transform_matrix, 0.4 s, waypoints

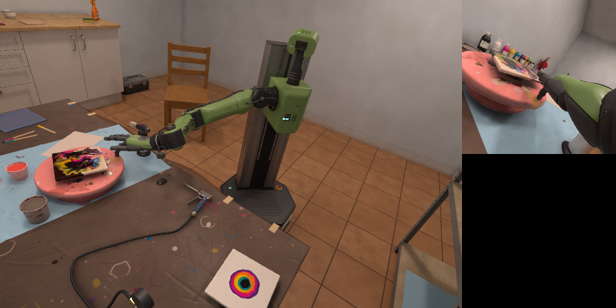R 365 -745 814, -10 -45 -89, -31 -83 46, 1, tips 55 103 76, 22 85 125, 4 153 102, -18 145 97. Camera 1203 -559 1431, -80 21 -56, 16 98 14
matrix: 0.944 -0.314 -0.104 0.365 -0.326 -0.833 -0.447 -0.745 0.054 0.456 -0.888 0.814; gripper: 0.001; thumb: 0.055 0.103 0.076; index: 0.022 0.085 0.125; middle: 0.004 0.153 0.102; ring: -0.018 0.145 0.097

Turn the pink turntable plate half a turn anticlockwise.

matrix: 0.905 -0.398 -0.149 0.334 -0.422 -0.797 -0.433 -0.781 0.054 0.455 -0.889 0.814; gripper: 0.000; thumb: 0.056 0.103 0.076; index: 0.021 0.084 0.125; ring: -0.018 0.144 0.098
